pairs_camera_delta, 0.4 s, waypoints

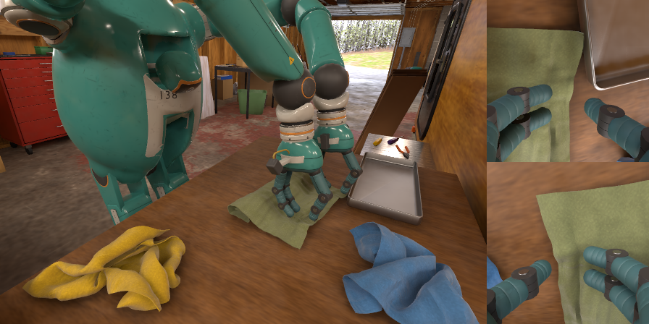R 117 95 518, 13 94 31, -73 -12 67, 28, tips 0 -23 146, 12 22 147, -12 22 147. L 212 56 606, 15 94 30, 73 10 -67, 28, tips 0 23 145, 12 -22 147, -12 -22 146. Base. Camera 1138, 3 -91 -41

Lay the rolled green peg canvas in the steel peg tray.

R: position x=-7 y=-40 z=-10 rotation rx=+1.5 ry=-0.9 rz=+2.1 grip=+16 thumb thumb_x=+0 thumb_y=-7 thumb_z=+0 index index_x=+0 index_y=+7 index_z=+0 middle middle_x=+0 middle_y=+7 middle_z=+0 | L: position x=-7 y=-33 z=-6 rotation rx=+1.5 ry=-0.9 rz=+2.2 grip=+15 thumb thumb_x=+0 thumb_y=+8 thumb_z=+0 index index_x=+0 index_y=-9 index_z=+0 middle middle_x=+0 middle_y=-8 middle_z=+0
